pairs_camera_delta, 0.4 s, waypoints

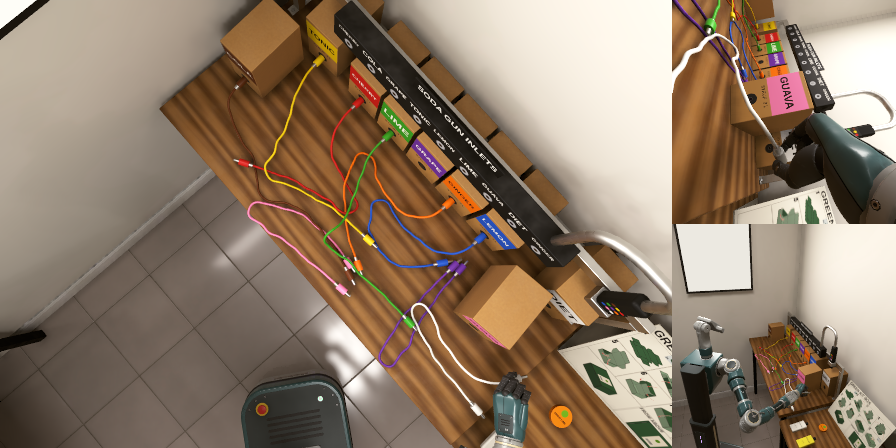R 430 376 1208, 55 -48 69, -33 -88 -35, 5, tips 16 33 123, 16 61 124, 7 46 62, -10 43 55, -22 42 50. Base. Camera 1338, 1 -9 -100

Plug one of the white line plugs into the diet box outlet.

position x=+22 y=-25 z=-2 rotation rx=+2.7 ry=-2.1 rz=-8.8 grip=-5 thumb thumb_x=+1 thumb_y=+14 thumb_z=-4 index index_x=+2 index_y=-15 index_z=-5 middle middle_x=+0 middle_y=+0 middle_z=+0 ring ring_x=+0 ring_y=+0 ring_z=+0 little little_x=+0 little_y=+0 little_z=+0 | base forward=+1 left=+1 turn_left=+0.0
